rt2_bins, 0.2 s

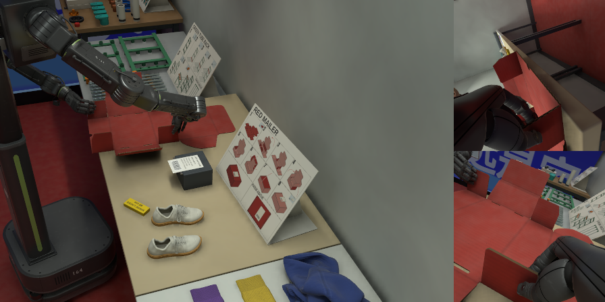R 457 -318 56, -34 11 -93, 32 95 0, 0, tips 13 34 104, 15 43 105, 4 44 105, -11 42 103, -24 41 92. L 250 11 45, 85 -29 -44, 32 95 0, 0, tips 14 -34 104, 21 -43 105, 2 -43 105, -11 -42 103, -23 -41 92. Base. Camera -369 -1810 1241, 47 64 -60, 82 -57 4

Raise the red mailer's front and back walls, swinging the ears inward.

0 128 128 128 128 128 128 255 130 131 124 127 125 125 128 125 127 128 127 127 128 128 128 129 128 129 128 130 128 255 127 127 129 128 129 129 128 130 129 129 130 128 128 129 127 128 128 128
